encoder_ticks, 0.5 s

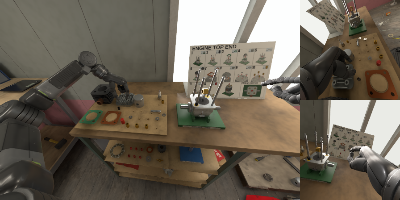R joints -19 117 39 121 -104 25 -111, 529 -191 181, 29 48 -82, 92 9 38, 0, tips 33 78 94, 29 110 121, 5 40 64, -10 38 59, -22 37 55. L joints 98 74 -71 86 122 -84 -34, 477 368 94, -18 -16 -97, -59 81 -2, 16, tips 15 -25 125, 15 -68 125, 6 -43 74, -10 -40 66, -21 -39 60. Torso joints 170. Base. Head 25 30. Camera 168 39 410, 68 36 -64, 41 -91 -8
1834,3374,2497,3429,870,2330,784,0,33,78,94,29,110,121,5,40,64,-10,38,59,-22,37,55,3164,2887,1243,3031,3433,1092,1663,16,15,-25,125,15,-68,125,6,-43,74,-10,-40,66,-21,-39,60,170,0,0,2048,2332,2390

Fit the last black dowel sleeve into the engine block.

1834,3374,2496,3430,870,2331,784,0,32,78,94,29,110,121,5,40,64,-10,37,59,-22,37,55,3133,2878,1246,2932,3443,1008,1480,16,15,-25,125,15,-68,125,6,-43,74,-10,-40,66,-21,-39,59,170,0,0,2048,2331,2390
